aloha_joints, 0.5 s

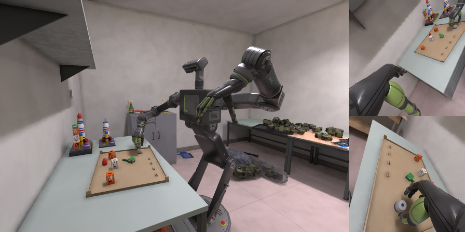R joints 21 64 -39 121 60 -52 2, 398 -226 62, 0 0 -100, 74 67 0, 50, tips 15 14 124, 24 79 125, 6 79 125, -10 40 66, -22 39 59. L joints 104 79 -75 73 111 -90 -41, 442 501 364, 1 -1 -100, -76 65 -1, 96, tips 15 12 123, 21 -106 124, 4 -106 125, -13 -107 122, -28 -104 102. Torso joints 443. Base. Camera 873 838 459, -59 -79 -15, -80 60 0
[1.811, 1.387, -1.313, 1.277, 1.935, -1.576, -0.714, 1.00, 0.015, 0.012, 0.123, 0.021, -0.106, 0.124, 0.004, -0.106, 0.125, -0.013, -0.107, 0.122, -0.028, -0.104, 0.102, 0.360, 1.125, -0.673, 2.112, 1.056, -0.912, 0.036, 0.52, 0.015, 0.014, 0.124, 0.024, 0.079, 0.125, 0.006, 0.079, 0.125, -0.010, 0.040, 0.066, -0.022, 0.039, 0.059, 0.443, 0.000, 0.000, 0.000]

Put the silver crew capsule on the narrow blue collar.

[1.811, 1.387, -1.313, 1.278, 1.935, -1.576, -0.713, 1.00, 0.015, 0.012, 0.123, 0.021, -0.106, 0.124, 0.004, -0.106, 0.125, -0.013, -0.107, 0.122, -0.028, -0.104, 0.102, 0.325, 1.086, -0.703, 2.032, 1.024, -0.849, -0.016, 0.52, 0.015, 0.014, 0.124, 0.024, 0.079, 0.125, 0.006, 0.079, 0.125, -0.010, 0.040, 0.066, -0.021, 0.040, 0.060, 0.443, 0.000, 0.000, 0.000]
